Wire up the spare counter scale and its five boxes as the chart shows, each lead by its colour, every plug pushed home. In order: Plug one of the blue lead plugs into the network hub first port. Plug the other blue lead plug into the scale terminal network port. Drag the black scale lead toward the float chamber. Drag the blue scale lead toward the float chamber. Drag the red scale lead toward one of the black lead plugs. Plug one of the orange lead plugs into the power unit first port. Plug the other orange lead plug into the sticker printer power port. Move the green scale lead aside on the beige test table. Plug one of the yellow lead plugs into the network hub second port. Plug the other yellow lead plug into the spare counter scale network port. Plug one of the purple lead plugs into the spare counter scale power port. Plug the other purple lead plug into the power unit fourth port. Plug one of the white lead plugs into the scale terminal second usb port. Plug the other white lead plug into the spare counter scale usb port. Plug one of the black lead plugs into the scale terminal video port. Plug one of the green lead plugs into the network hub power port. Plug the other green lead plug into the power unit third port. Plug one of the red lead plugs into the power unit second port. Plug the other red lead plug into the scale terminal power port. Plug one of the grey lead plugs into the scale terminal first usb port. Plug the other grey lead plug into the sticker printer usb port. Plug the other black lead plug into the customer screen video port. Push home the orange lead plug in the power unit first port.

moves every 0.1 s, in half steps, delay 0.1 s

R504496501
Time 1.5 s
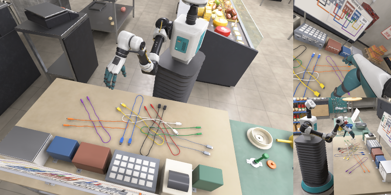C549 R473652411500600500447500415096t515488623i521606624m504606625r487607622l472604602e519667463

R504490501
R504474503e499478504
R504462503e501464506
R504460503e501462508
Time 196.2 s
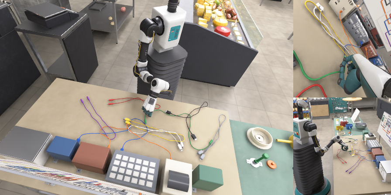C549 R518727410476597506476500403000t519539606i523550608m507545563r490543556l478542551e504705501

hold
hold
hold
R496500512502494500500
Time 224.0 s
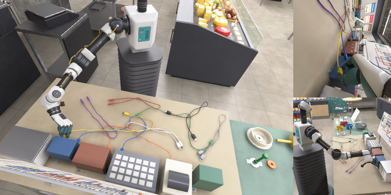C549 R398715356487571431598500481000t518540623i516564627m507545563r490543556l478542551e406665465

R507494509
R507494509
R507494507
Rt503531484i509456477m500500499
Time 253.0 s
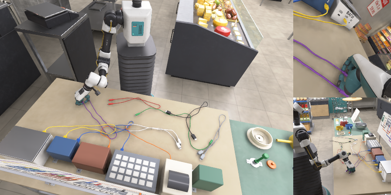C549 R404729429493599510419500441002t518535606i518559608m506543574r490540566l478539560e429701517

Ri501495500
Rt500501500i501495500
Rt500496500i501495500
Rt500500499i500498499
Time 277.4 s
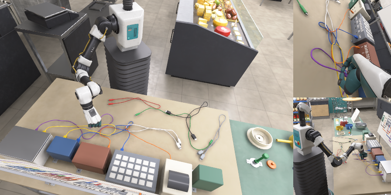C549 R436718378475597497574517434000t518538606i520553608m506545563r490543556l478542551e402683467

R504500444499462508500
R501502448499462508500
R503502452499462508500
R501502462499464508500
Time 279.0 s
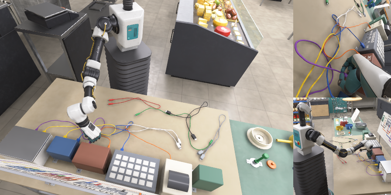C549 R435720356471594481595526480000t517537607i519554608m506544567r490542560l479540554e425673446

R499494492
R501494496
R499494496498498502500
R501492494490496503500t500504498
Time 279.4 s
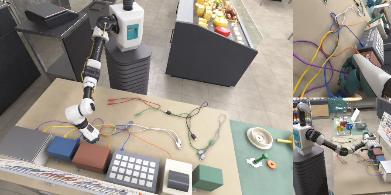C549 R435720355471594482595526480000t518537607i519554608m506544567r490542560l479540554e426672444

R505490495479494505500m500500499
R505488495473494504500t500505497i501495497m500500498r500500499l500501499
R505488495475494505500m500500497r500501498l500501498
Rt500506498r500501497
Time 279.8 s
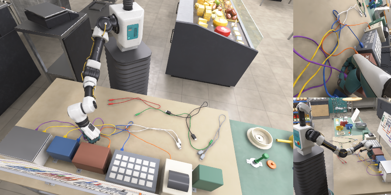C549 R435720354469590470595526481000t519537606i519554608m506544566r490542560l479541554e424676448

R501492494492500501500i500494497m500501498l500501498
hold
Rr500501499
hold
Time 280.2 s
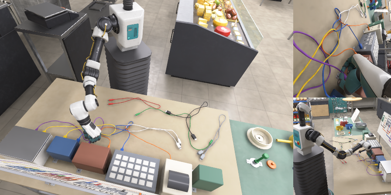C549 R436719353469588464595526481000t518537606i519554608m506545564r490543557l478542551e422678451

R495492493502500500500
R493494495510502499500
R493496495519506497500
R492500497523508495500
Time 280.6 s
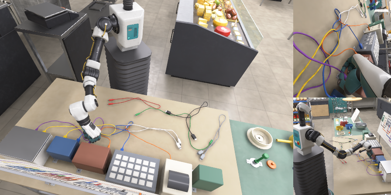C549 R436719354469589467595526481000t518537606i519554608m506545563r490543556l478542551e423677449

R494500501521508495500
R497496508512504498500
R502494514
R502494514
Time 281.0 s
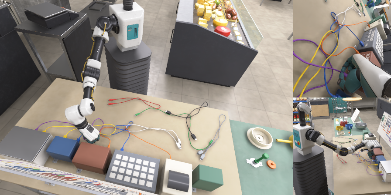C549 R435720354471594481595526481000t518538606i519554609m506545563r490543556l478542551e426672445

Rt500504498i501495497
Rt500503499i501497498m500499501r500499501l500499501
Rm500499502r500499502l501499502
Rm500499503r500499503
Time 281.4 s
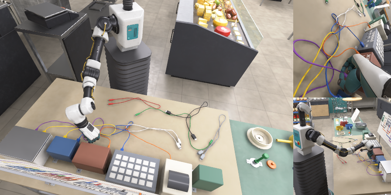C549 R435720356471594481595526481000t518538607i519554609m506545564r490543557l478542552e425673445

R501496504r500499502l501499502
hold
R499496506
hold
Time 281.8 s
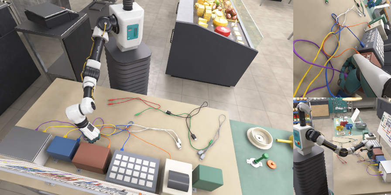C549 R435720356471594481595526481000t518538607i519554609m506544566r490542559l479540554e425673445

hold
hold
R502488502
R502484500498500500500
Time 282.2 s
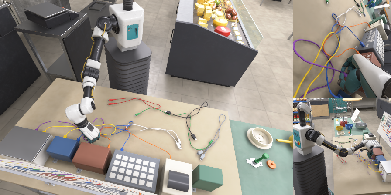C549 R435720356471594481595526481000t518538607i519554609m506544567r490542559l479540554e425673446

R503486496
R501494496
R499496494
R499496496498500502500
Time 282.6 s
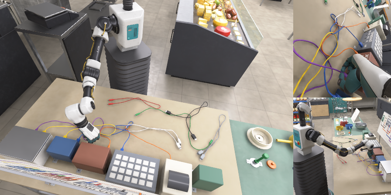C549 R435719355471594481595526481000t518538607i519554609m506544567r490542559l479540554e425673445

R503494496490498503500
R505494497481496503500m500500501r500500501
R505496497477494505500t500504498i500495497
R505496497477494505500m500500499r500500499
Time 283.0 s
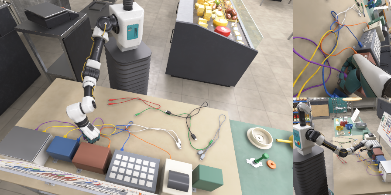C549 R435719353469590471595526481000t518538607i519555609m506544567r490541560l479540554e423676448

R503496496483496504500t500505498i501494497r499501498l500501499
Rt500506497i501494496m500500497r499501497l500501498
Ri501493496
Rm500501498r500501498l500501498
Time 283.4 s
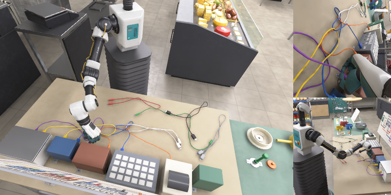C549 R436719353468588464595526481000t518537606i519554609m506544564r490542558l478541552e422678450

R498492498498500500500t500508496i502492495
R497492493492498501500t501512494i503488493
R497492490486496502500t501513493i503487492
R495492489
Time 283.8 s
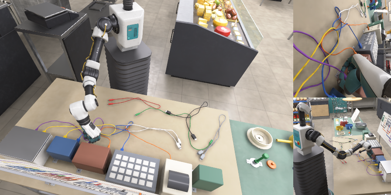C549 R436719352469586460595526481000t519538606i519554608m506545564r490543556l478542551e421679452

R492490487m500500499
R492488483496500501500i503487492r500500499
R492488483
hold
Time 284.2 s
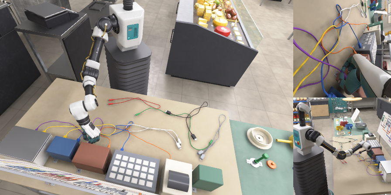C549 R435719351469585458595526481000t518538606i519554608m507545563r490543556l478542551e421679451

R493490489
hold
hold
R500492500
R505492511
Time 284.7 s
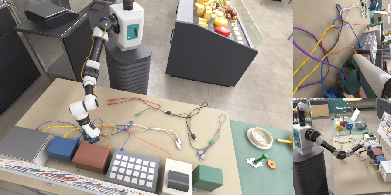C549 R435719351469585458595526481000t518538606i519554608m507545563r490543556l478542551e421679451

R504494513
hold
hold
hold
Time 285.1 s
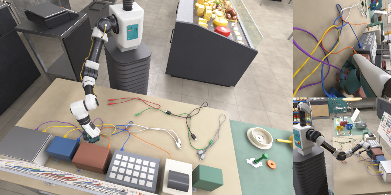C549 R435719352468585457595526480000t517538606i519554609m507545563r490543556l478542551e420680453

R501496504
Rt502509495i502492494m500500502r500499502l500499501
R506490515500494498500t501500499i500501497m500499507r500499503l501499503
R514482530501488496500t500494500i499508499m500500508r500498508l501498507
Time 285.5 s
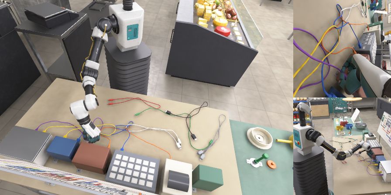C549 R435718352469585457595526482000t517538607i519554608m507544565r490542558l478541552e419680453

R531478551501482494500t500493500i498508499m500500506r500499505l500498504
R546474559501478492500i499507501m500501504l500499502
R568478564503476490500t500498500r500500502l500500502
R584482562504474488500i500501500m500500502
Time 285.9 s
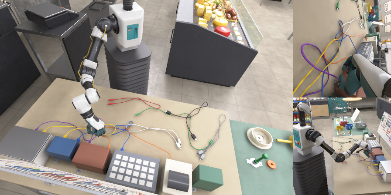C549 R445714363480586454598521496007t517531606i518563608m507545572r490541563l478539557e413683458

R594488562503474490500r500500502
R599490556503474490500i500499500r500500502l500500501
R602492551505474491500m500499501
R605494545505474491500
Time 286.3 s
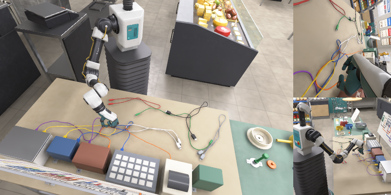C549 R463713373493588453598515512007t517532606i518563608m507544573r490541565l478540559e418687461

R606496537505474491500l501499501
R607498531505472491500
R600500520506468489500
R586500506508466489500
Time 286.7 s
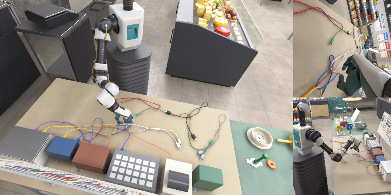C549 R488713380510590457594506535006t517532606i518562608m507544574r490541566l479539560e438690461

R556500490507470491500
R527498482507476493500
R510496487503486496500
R503494496500494498500
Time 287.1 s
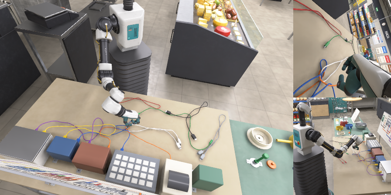C549 R496713377521591464586500550006t517532606i518562608m507544574r490541566l479539560e445684454

hold
hold
hold
B504505500
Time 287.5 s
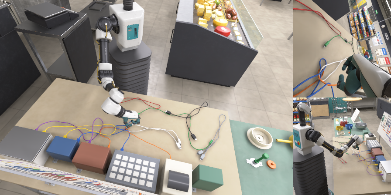C549 R496713377522591464586500551006t517532606i518562608m507544574r490541566l479539560e445684453

B511513500
B519523499
B527531499
B533539499
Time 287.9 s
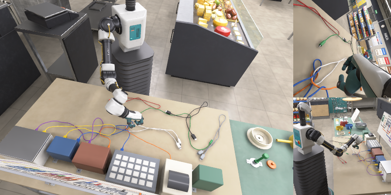C549 R504713376522591464586499551006t517532606i518562608m507544574r490541566l479539560e452684452

B538545500
B541549499
B543551499
B543551499
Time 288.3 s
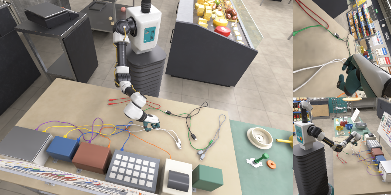C549 R529713370521591464586500551006t517532606i518562608m507544574r490541566l479539560e475684448

B542550499
B539547499
B534541499
B529534500
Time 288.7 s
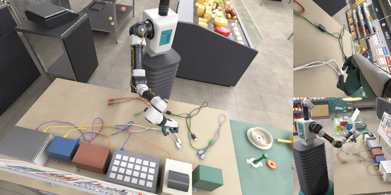C549 R555713365521591464586500550006t517532606i518562608m507544574r490541566l479539560e501684442

B522526500
B514517500
B507508499
hold
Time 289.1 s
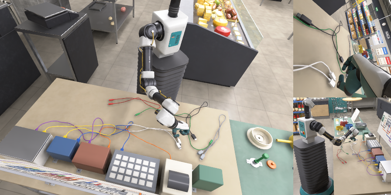C549 R567713362521591464586500550006t517532606i518562608m507544574r490541566l479539560e515684439

hold
hold
hold
hold
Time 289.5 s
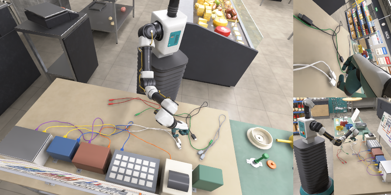C549 R566713362521591464586500550006t517532606i518562608m507544574r490541566l479539560e516684439

hold
hold
hold
hold
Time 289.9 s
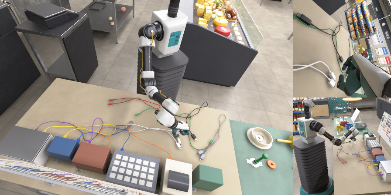C549 R567713362521591464586500550006t517532606i518562608m507544574r490541566l479539560e516684439

R502496502t510504502i499509505m499500502r500499501
Rt533519501i498532511m498508529r500499515l500501503
Rt545537491i503561502m496549551r497519544l497506526
Rt537550476i506562489m498594534r493569549l488537544
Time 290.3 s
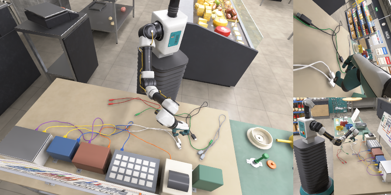C549 R567713362521591464586500550012t549548608i516596619m504553607r490540586l482540568e516684439

Rt511553467i508546479m500594501r493600516l476570528
Rt491540473i507521485m502558480r496579490l483575498
Rt489521485m501516490l494543486
Rt492504499i500493507m500499501r500507495l501513491
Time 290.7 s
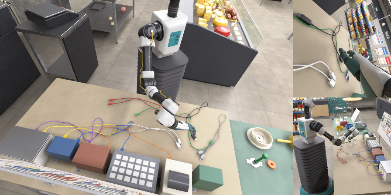C549 R567713362521591464586500550028t562601574i525641599m504646609r483636606l458613594e516684439

Rt497488510i492464525m499464517r501480512l502499501
Rt492473514i491432528m500417503r503434514l506470513
Rt482461510i495421516m502408468r506407481l514432500
Rt470455498i499441501m503439450r506428454l516430472
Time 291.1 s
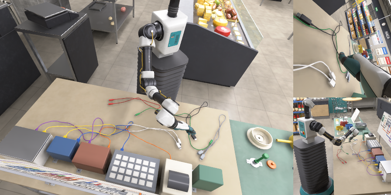C549 R567713362521591464586500550000t548579588i517578629m504564613r487571615l468582603e516684439

Rt475467494i500472496r504468455l509456457
Ri500491498
Rt493493498m500500496r500499493l503499492
R500494502t498498499r500500495l501500497
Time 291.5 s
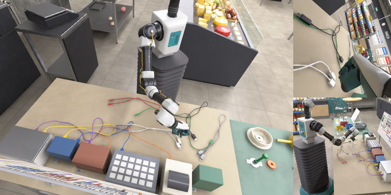C549 R567713362521591464586500550000t523546582i517550625m506543575r490539570l477538562e516684439

R492484499504500503500t498498499i500498499r500501496
R485474494507500505500
R481482489509500505500
R481502489509500505500
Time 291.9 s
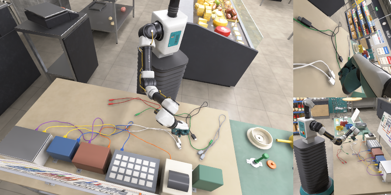C549 R564710361519593468586500550000t522544580i518546624m506544575r490540566l478538560e516681436

R487508494507500505500i500502501
Ri500502501
hold
hold
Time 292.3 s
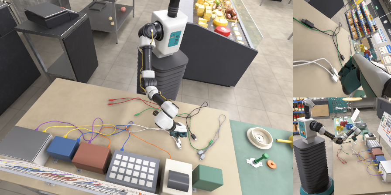C549 R562712360517594471586500550000t521544580i518547624m506544575r490540566l478538560e517679434

R502512502
R502528500
R502538500
R502536500
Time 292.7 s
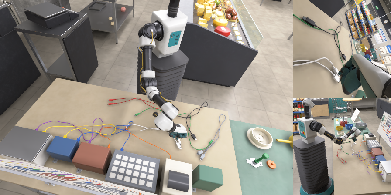C549 R562717360517594471586500550000t521544580i518548624m506544575r490540566l478538560e517680435

R502530500
R502520502
R509508505498500500500
R519502509
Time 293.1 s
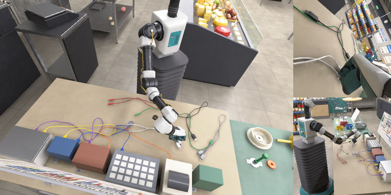C549 R563723360517594471586500550000t521544580i518548624m506544575r490540566l478538560e518680435

R525496510
R527496508
R525494508
R525494508
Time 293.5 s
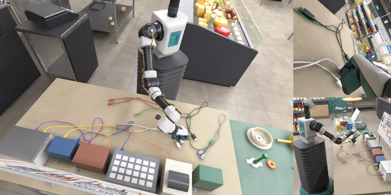C549 R568723361517594470586500550000t521544580i518547624m506544575r490540566l478538560e521681436

R523492509
R523490507
R515480506
R507468505
